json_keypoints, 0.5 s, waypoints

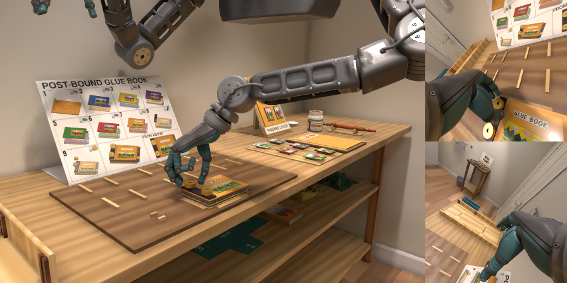R 506 -214 432, 0 0 -100, 100 0 0, 96, tips 15 -12 123, 21 106 124, 4 106 125, -13 107 122. L 379 51 57, -1 0 -100, -70 71 0, 34, tips 14 -22 125, 24 -71 125, 6 -71 125, -10 -40 66. Base. Camera 883 596 333, -71 -67 -24, -69 73 0
{"right": {"points": [506.0, -214.3, 552.1, 447.9, -214.2, 432.1, 563.9, -214.2, 432.0], "thumb": [14.9, -12.0, 123.1], "index": [21.1, 105.6, 124.2], "middle": [3.9, 106.3, 125.3], "ring": [-12.6, 106.7, 121.6]}, "left": {"points": [379.6, 50.8, 177.3, 360.0, 69.7, 57.3, 397.8, 31.5, 57.2], "thumb": [14.4, -22.3, 124.6], "index": [23.8, -70.8, 125.2], "middle": [6.3, -71.4, 125.3], "ring": [-10.0, -40.5, 65.9]}, "base": [0.0, 0.0, 0.000]}

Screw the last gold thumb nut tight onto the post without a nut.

{"right": {"points": [506.0, -214.4, 551.7, 448.0, -214.5, 431.7, 564.0, -214.4, 431.7]}, "left": {"points": [380.1, 49.2, 177.3, 355.0, 40.3, 57.2, 405.6, 58.0, 57.3], "thumb": [14.6, -22.4, 124.6], "index": [23.8, -70.9, 125.9], "middle": [6.2, -71.4, 125.2], "ring": [-10.0, -40.5, 66.0]}, "base": [-0.3, 0.0, 0.000]}
